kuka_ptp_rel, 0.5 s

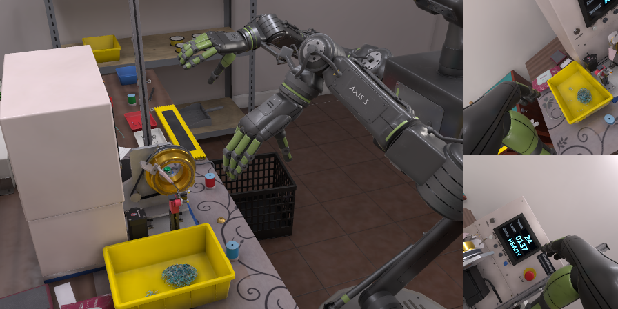R joints 45 81 -20 126 54 -48 19, 505 -327 344, 72 -11 -69, 66 44 61, 96, tips 15 -12 123, 21 106 124, 4 106 125, -13 107 122, -28 104 102. L joints 105 28 -73 97 72 -98 65, 513 81 321, 0 0 -100, -100 0 0, 96, tips 15 12 123, 21 -106 124, 4 -106 125, -13 -107 122, -28 -104 102. Torso joints 314. Camera 826 804 811, -29 -81 -52, -94 34 0

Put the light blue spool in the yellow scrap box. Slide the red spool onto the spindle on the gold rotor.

R: PTP_REL {A1 13.17, A2 -2.64, A3 -15.00, A4 -5.00, A5 20.03, A6 -20.22, A7 -0.23}
L: PTP_REL {A1 0.15, A2 -0.06, A3 0.07, A4 -0.14, A5 0.11, A6 -0.10, A7 -0.08}
SET_torso({t1 -1.4})
